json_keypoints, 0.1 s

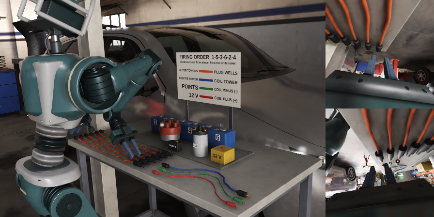R 270 -84 873, 0 -72 -70, 100 0 0, 26. L 267 445 871, -1 72 -69, -100 0 1, 23. Base. Camera -446 -1093 1330, 64 74 -22, 74 -67 -5
{"right": {"points": [270.1, 2.5, 956.8, 247.4, -83.7, 873.3, 293.0, -83.6, 873.1]}, "left": {"points": [268.0, 358.3, 954.4, 245.3, 444.7, 871.5, 288.1, 444.9, 871.0]}, "base": [0.0, 0.0, 0.000]}

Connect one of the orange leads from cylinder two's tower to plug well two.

{"right": {"points": [274.1, 2.3, 937.8, 251.4, -83.9, 854.3, 297.0, -83.7, 854.1]}, "left": {"points": [275.0, 361.2, 938.4, 252.4, 447.6, 855.5, 295.2, 447.7, 855.0]}, "base": [-0.1, -0.1, 0.000]}
